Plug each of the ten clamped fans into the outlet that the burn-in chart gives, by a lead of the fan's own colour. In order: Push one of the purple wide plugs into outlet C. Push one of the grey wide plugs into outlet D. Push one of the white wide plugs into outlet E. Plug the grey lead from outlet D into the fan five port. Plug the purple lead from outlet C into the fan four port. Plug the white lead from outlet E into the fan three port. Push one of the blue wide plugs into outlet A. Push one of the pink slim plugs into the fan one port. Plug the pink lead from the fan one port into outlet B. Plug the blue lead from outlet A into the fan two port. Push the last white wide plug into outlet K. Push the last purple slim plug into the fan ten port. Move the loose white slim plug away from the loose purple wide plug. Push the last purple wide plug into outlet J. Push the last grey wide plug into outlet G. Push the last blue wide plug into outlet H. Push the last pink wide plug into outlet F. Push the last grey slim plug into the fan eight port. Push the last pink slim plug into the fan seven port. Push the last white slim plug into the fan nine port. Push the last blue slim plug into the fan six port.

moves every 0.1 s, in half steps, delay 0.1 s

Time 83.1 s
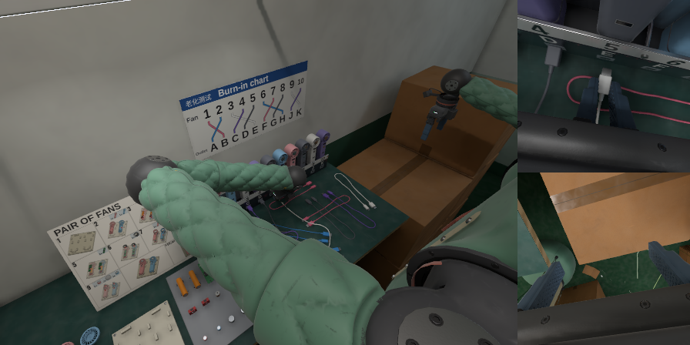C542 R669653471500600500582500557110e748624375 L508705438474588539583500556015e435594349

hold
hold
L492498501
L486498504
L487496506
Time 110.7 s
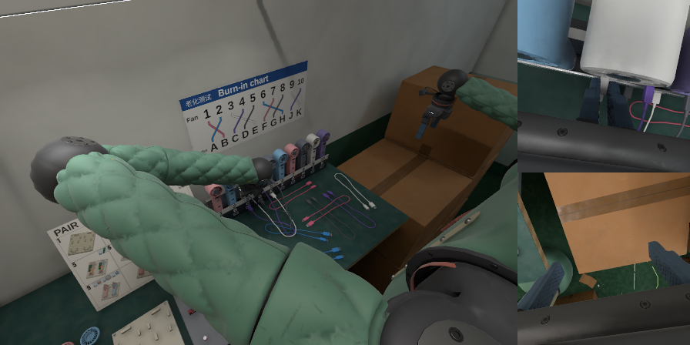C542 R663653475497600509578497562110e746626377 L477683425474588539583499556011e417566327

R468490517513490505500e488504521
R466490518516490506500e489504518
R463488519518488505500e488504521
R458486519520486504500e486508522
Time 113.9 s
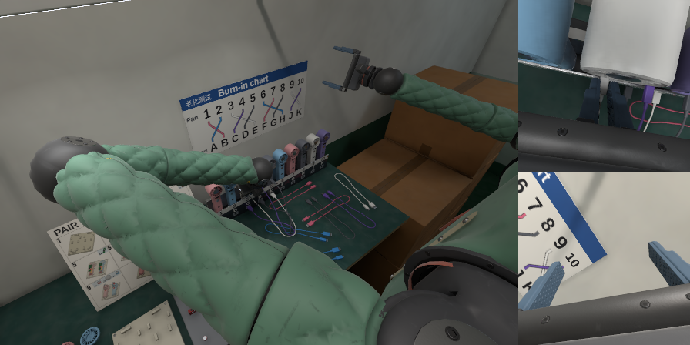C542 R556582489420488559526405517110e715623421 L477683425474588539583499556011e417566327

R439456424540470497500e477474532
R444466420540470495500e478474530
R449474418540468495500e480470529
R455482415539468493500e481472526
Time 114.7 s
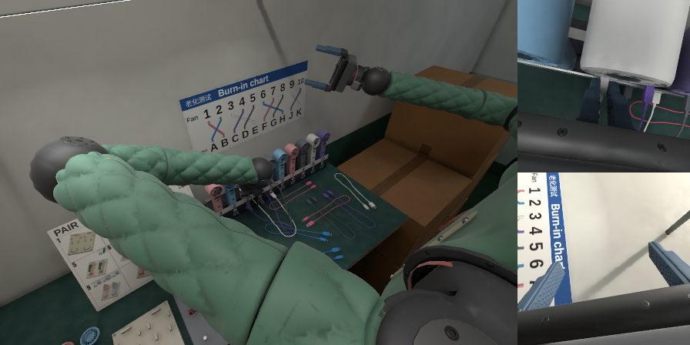C542 R534573456403478507519406471110e710609431 L477683425474588539583499556011e417566327

R482520422535470486500e482478519
R488528424536470483500e484476518
R494534428535470484500e486472517
R499540435534472482500e488472517
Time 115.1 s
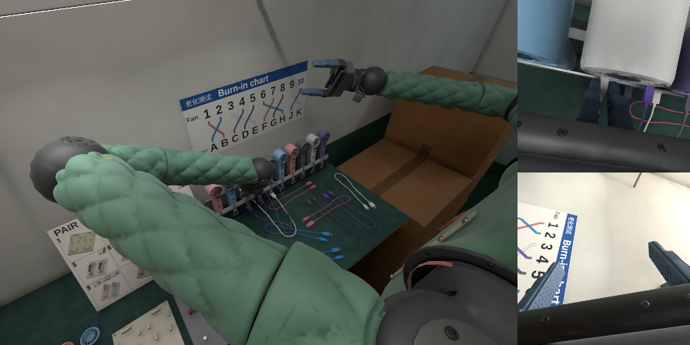C542 R531579440402490481518415451110e708603434 L477683425474588539583499556011e417566327

R504542441533474481500e485474516
R510548445533472481500e489476514
R513550452533474481500e484476514
R518554457535474480500e484476514
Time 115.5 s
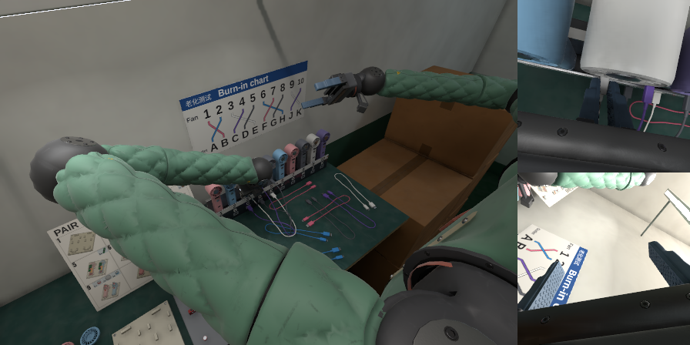C542 R532589428408509462519426435110e708596436 L477683425474588540583499556011e417566327

R521556460537474479500e484476514
R524554467539474480500e486480513
R528556470545472482500e486480513
R529558476547470483500e481480515
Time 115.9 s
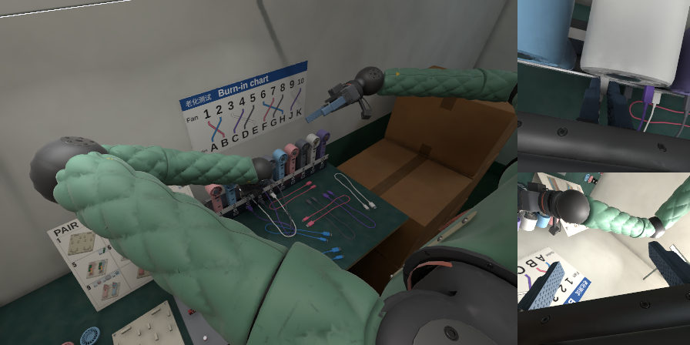C542 R537602421420535452524444420110e707590437 L477683425474588539583499556011e417566327

R529556482548468485500e479480516
R532552488552466485500e479480516
R532550494555464486500e473482517
R532546503555462486500e475482518
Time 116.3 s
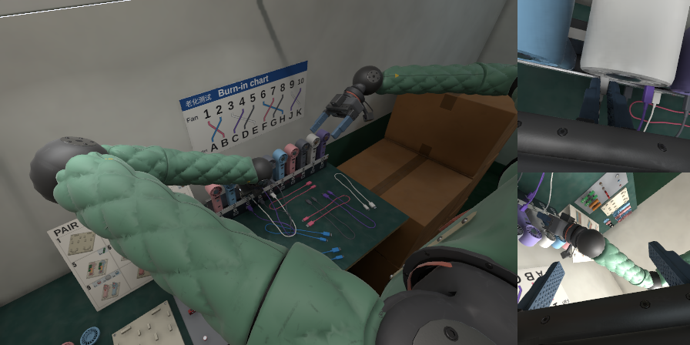C542 R544614418437561452540473412110e704585440 L477683425474588539583499556011e417566327

R534542511555462486500e473482517
R532536518554462484500e469480519
R531530525554460484500e469482519
R529524531552462483500e471482518
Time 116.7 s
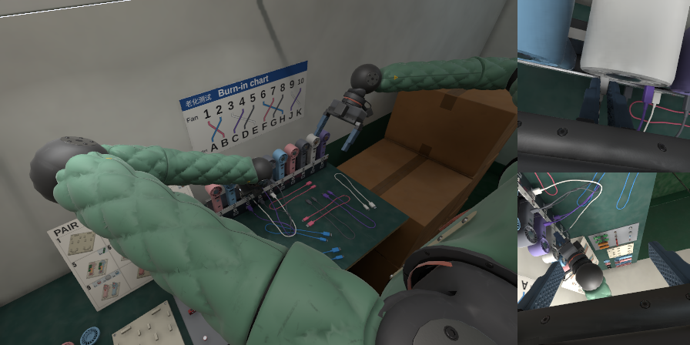C542 R551624421457584467563502423110e700580442 L477683425474588539583499556011e417566327

R531516534549466482500e472480515
R530508537546468481500e478480514
R526504539543470483500e477482513
R524498539540472482500e479480512
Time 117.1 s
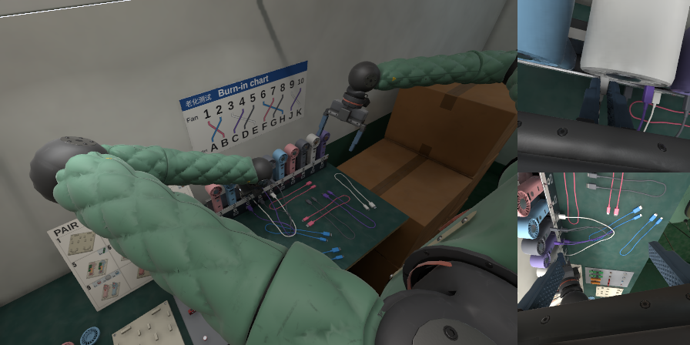C542 R558628430474596490582516445110e697575444 L477683425474588539583499556011e417566327

R522492538537476481500e475484513
R521490537536476482500e476482511
R520486535533478481500
R519482531529482482500
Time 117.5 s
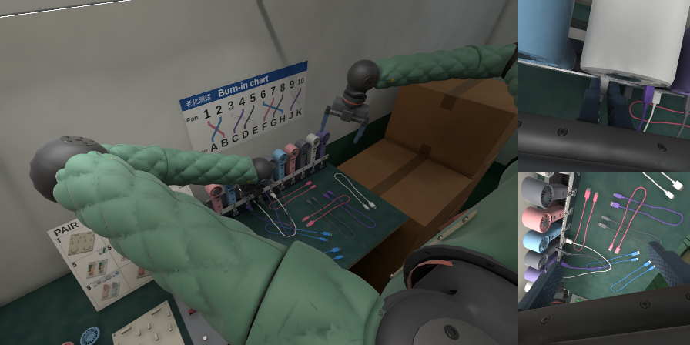C542 R563627439487598513593516467110e695571446 L477683425474588539583499556011e417566327

R516480530527484483500
R515480528526486484500e482486508
R513480525522488486500e485482507
R512480521518490487500
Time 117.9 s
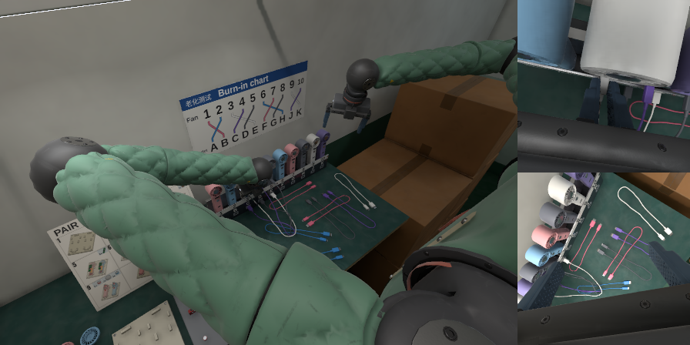C542 R566623446497595531598510481110e693567446 L477683425474588539583499556011e417566327

R511480519517492488500
R509482516516494491500
R507484510514494492500
R506486508512494492500
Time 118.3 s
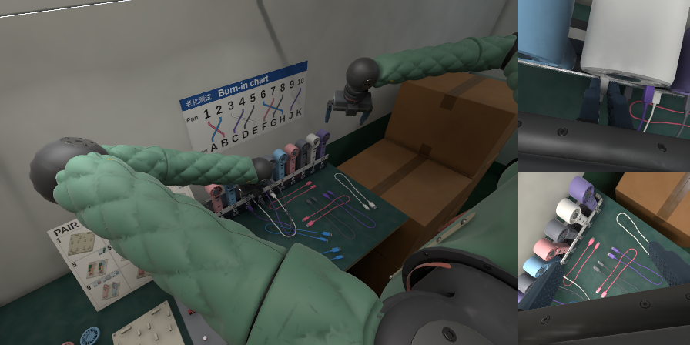C542 R569620451502591542599504487110e692566447 L477683425474588539583499556011e417566327

R504488505508496494500
R503490503505498496500
hold
R499494498502500499500
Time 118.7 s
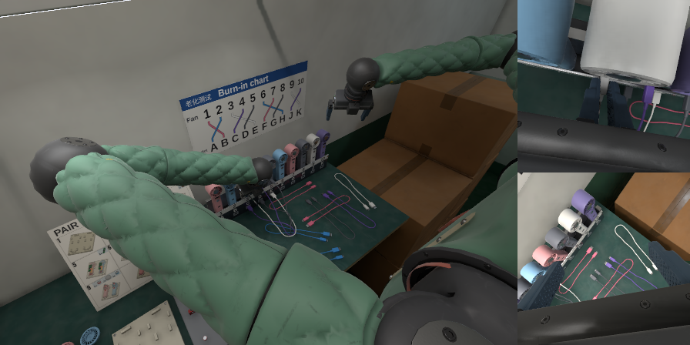C542 R570618452504589546599500490110e692565447 L477683425474588539583499556011e417566327

hold
hold
R500498496
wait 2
R500494496
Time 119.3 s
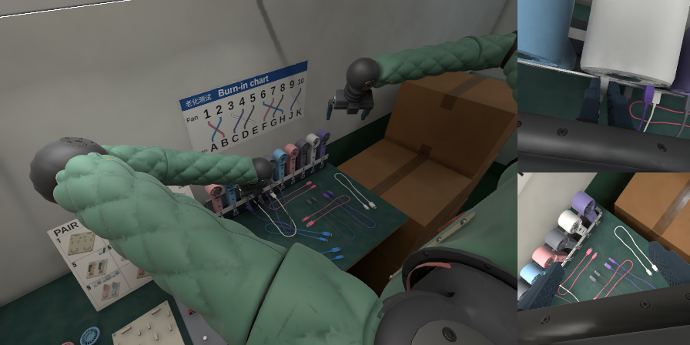C542 R570618452505588547599500490110e691565447 L477683425474588539583499556011e417566327

R499494494
R499494494
hold
hold
L500498496500500500510
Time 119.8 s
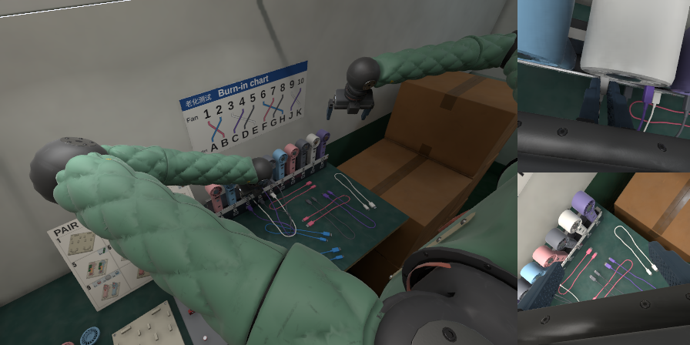C542 R570618452505588547599500490110e691565447 L477683425474588539583499556011e417566327

hold
hold
hold
R498498496500500500494 L501496497
R497514479500508500500 L505482491e506492508
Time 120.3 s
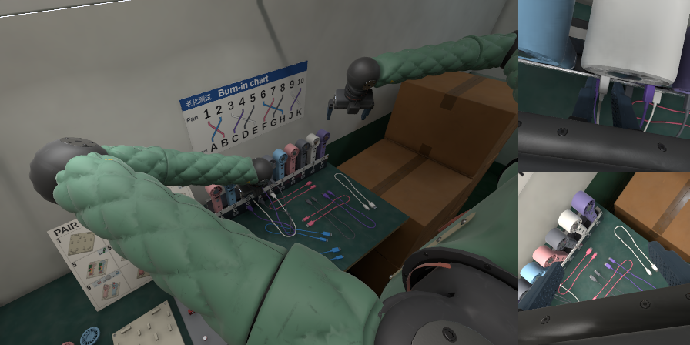C542 R570618452505588547599500490110e691565447 L477683425474588539583499556021e417566327

R494534459500518500484 L509466481e503480501
R490556439500528500500 L501456458500498496500
R488570426500534500490 L487458433499496492500
R486576416500538500500e409532532 L471462417499496487500
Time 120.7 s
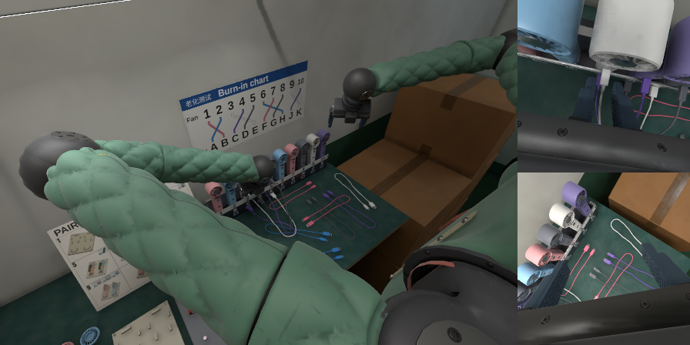C542 R569627443511588545597500475085e680569452 L478677419476589539582497557021e413560320

R486580412500540500490e404538530 L462468407498496486500
R486582412500540500500e396516527 L454474404498494486500
R487582414499538498490e386490525 L455476406498494486500
R487580414500540500500e376476521 L454474404497494484500e467494379
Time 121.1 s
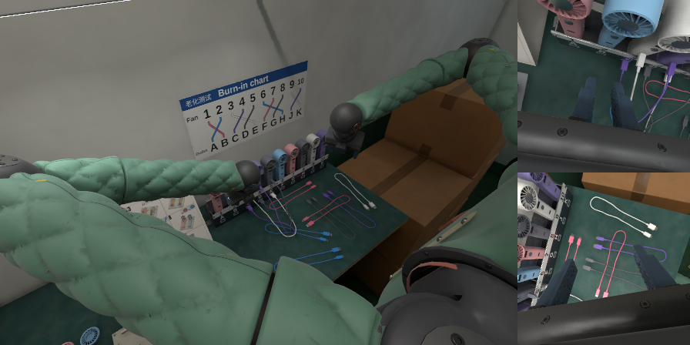C542 R565645425524588540585500448065e658571458 L469670400483591537579490560021e403557295

R489580413500540500490e387510516 L453478403499496483500e473494374
R487578414498540501500e399548511 L452476403499496483500
R488584415498540501490 L451482402497494484503
R489582417500538500500 L453478405500494485500
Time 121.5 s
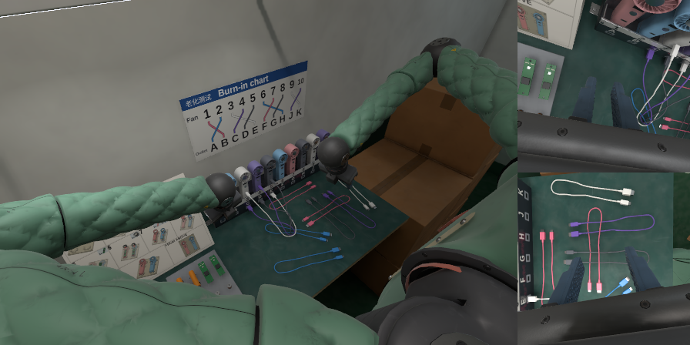C542 R562663406535588531566500425045e636579461 L459666379494593536575481563021e398556263

R490582415500538500490 L453478403499496483500e501508352
R489584413498540501500 L450478400499496483500e512516347
R488584415499540503492 L450478400499496483500e522524350
R490584419499536503500 L450478400499496483500e532540349
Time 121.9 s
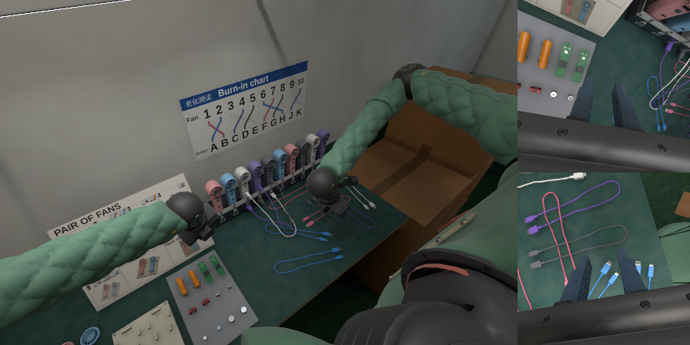C542 R559682388543588520541500409026e621598459 L447662358504593536570472566024e401561227

R489580428498534501500 L450476400500496485500e542544351
R493568451500524500500 L452478403500496485500
R498552477500512500500 L453478407501498484500
R501530493 L454480409501498484500
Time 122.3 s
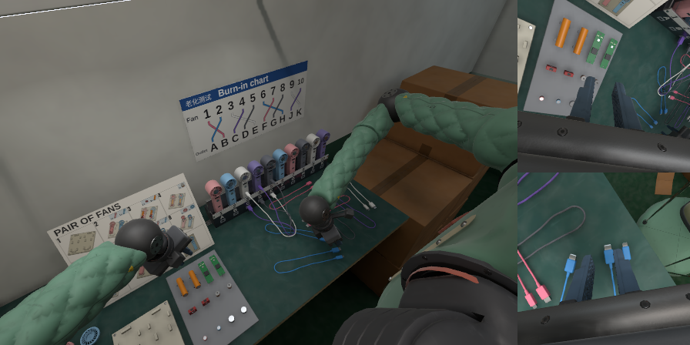C542 R556698375547588511521500402026e615613455 L436657337515592536564463567024e412573193

R504512498 L452478408501498484500
L451478406501498484500e562536410
L450478404500498485500
L449476402500498485500
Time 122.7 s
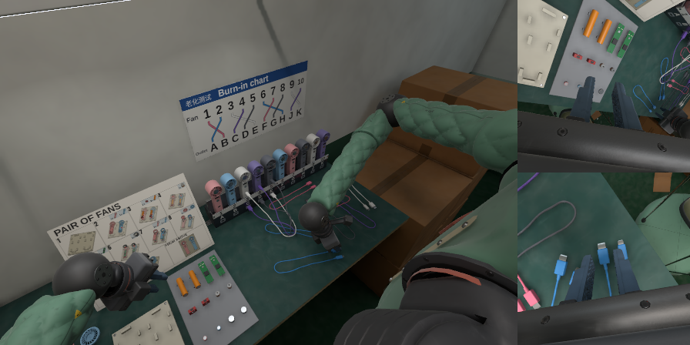C542 R557701374546588510521500402026e615614454 L426654319525589538559455567024e427584171

L458478418501498488500
L479486454501500493500
L492494482
hold
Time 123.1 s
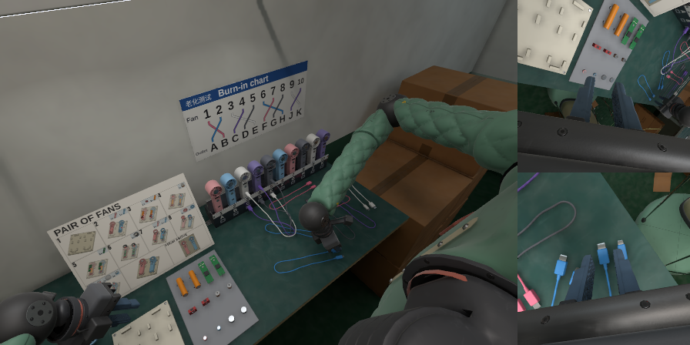C542 R557701374546588510521500402026e616614454 L418650304531586540554450567024e436586162

hold
hold
hold
hold
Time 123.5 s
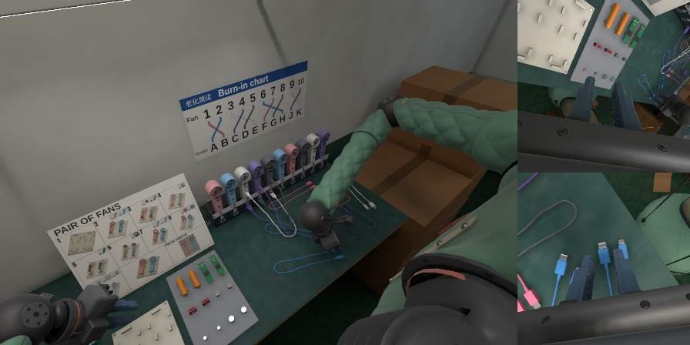C542 R556701375546588510521500402026e615614454 L417650304531587539554450568024e436586162

R504498500 L507494501
R505498502
hold
hold
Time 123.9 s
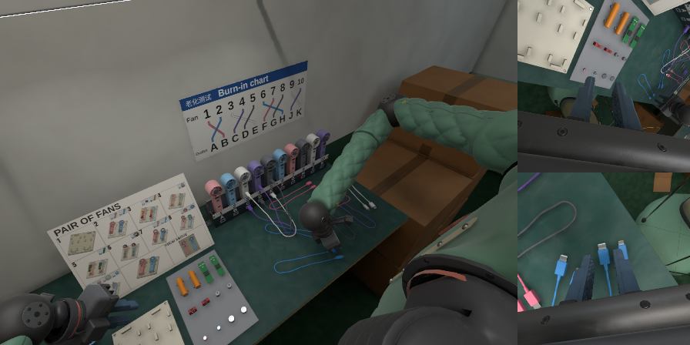C542 R557701375546588510521500402026e616614455 L418650304531587539554450567024e436586162

hold
R501516502501502502500
R501532506
R502538505500502500500
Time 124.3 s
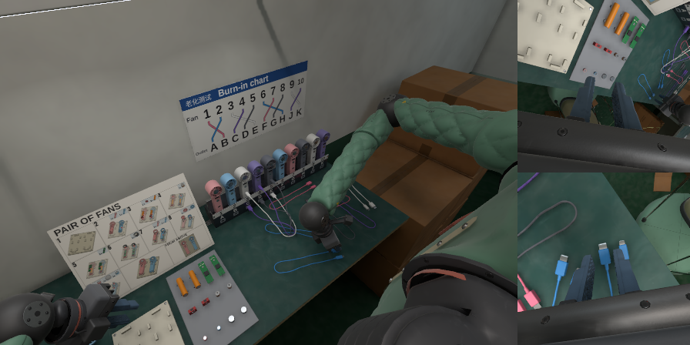C542 R557703375546588510520500402026e616616454 L418650304531587539554450567024e436586162

R501534502
R502522499
R502508499501500502474
hold
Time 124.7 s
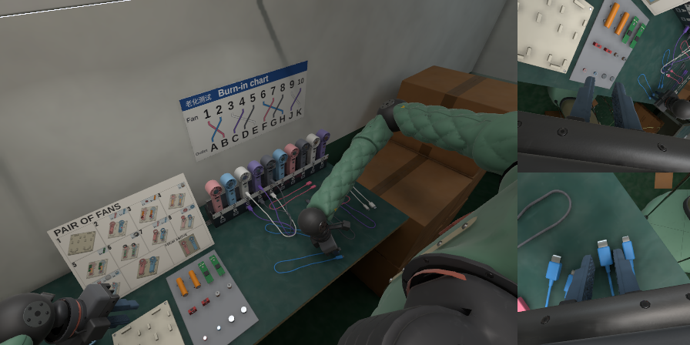C542 R557710376546588509520500402026e616619453 L418650304531587539554450567024e436586162

hold
hold
hold
hold
R503494501
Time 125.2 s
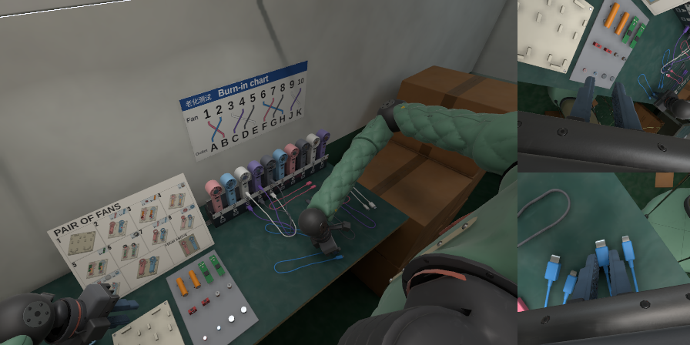C542 R557710376546588510520500402015e616619453 L418650304531587539554450567024e436586162

R503474501e494482505
R502448499
R502422499
R499408498499498498500
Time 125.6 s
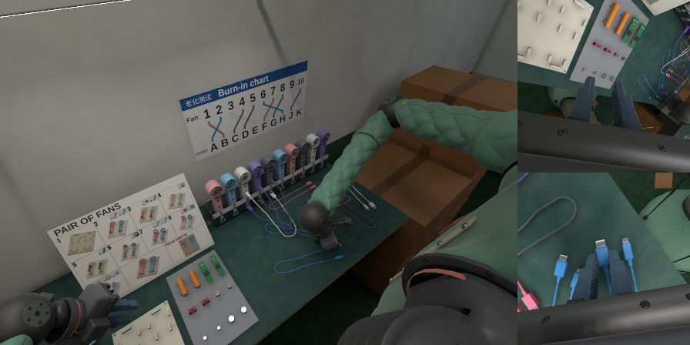C542 R557700376545589510520501402015e617613455 L418650304531587539554450567024e436586162

R476410506499484498500
R449420514500468500500
R425444519500454500500 L502498499
R405464523500444500500e396440488
